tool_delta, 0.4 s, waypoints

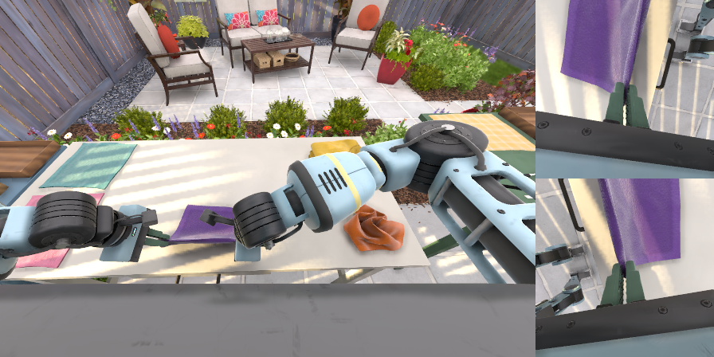R -66 467 169, -25 95 19, 0 -20 98, 6. L -272 468 169, 24 95 18, -2 19 -98, 6. Base. Head 0 52. Camera 1362, 0 78 62, 100 0 0

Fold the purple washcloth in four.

R499494500502500501499 L500506499498500500499 E501500
